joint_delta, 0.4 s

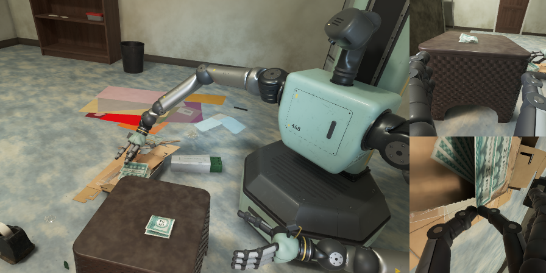R joints 65 80 -110 65 -3 33 58, 531 -629 68, 62 30 -72, 52 54 67, 0, tips 0 -9 146, 23 78 145, 0 6 148, -23 86 142. L joints -9 54 -31 131 3 0 127, 475 83 267, 69 -72 -1, -72 -69 0, 126, tips 0 76 145, 23 -74 147, 0 -74 147, -23 -74 147. Torso joints 8. Camera 857 370 841, -53 -68 -51, -81 57 8

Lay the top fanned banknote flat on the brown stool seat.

R541544513532435508463500t500512495i500501500m500481491r500503498
